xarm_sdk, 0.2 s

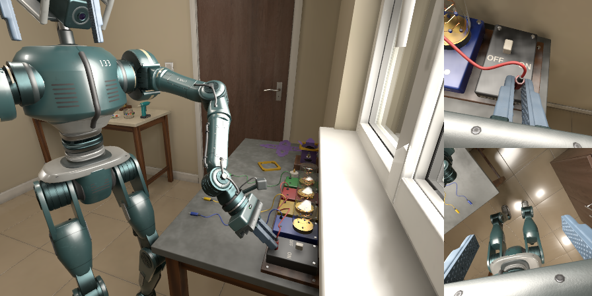R 397 -119 544, 0 0 -100, 0 -100 0, 110. L 658 179 65, 67 28 -69, 39 -92 0, 11. Base. Camera 897 -258 508, -64 68 -36, 73 68 -1
right.set_servo_cartesian([396.9, -118.8, 544.2, 180.0, -0.1, 0.0])
right.set_gripper_position(850)
left.set_servo_cartesian([658.0, 179.1, 65.5, 179.9, -46.5, 22.8])
left.set_gripper_position(85)
base.move(0.0, 0.0, 0.0)

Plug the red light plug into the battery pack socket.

right.set_servo_cartesian([399.4, -118.1, 543.2, 180.0, 0.0, 0.0])
left.set_servo_cartesian([656.5, 180.6, 49.7, 180.0, -45.4, 22.5])
left.set_gripper_position(3)
